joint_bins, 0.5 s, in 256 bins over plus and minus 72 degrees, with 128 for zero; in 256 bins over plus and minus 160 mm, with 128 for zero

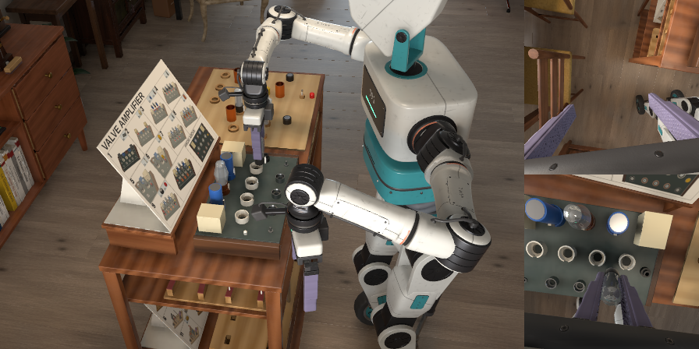R joints 99 31 -92 104 98 -92 90, 431 -108 160, 0 -1 -100, -30 -95 1, 27. L joints 121 76 -101 99 -79 108 -156, 400 441 248, 0 0 -100, 0 -100 0, 128. Torso joints 401. Base. Camera 546 1246 1233, -7 -76 -65, -99 12 -4

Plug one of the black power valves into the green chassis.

127 90 128 84 128 127 123 1 128 128 128 128 128 128 128 255 128 128 128 128
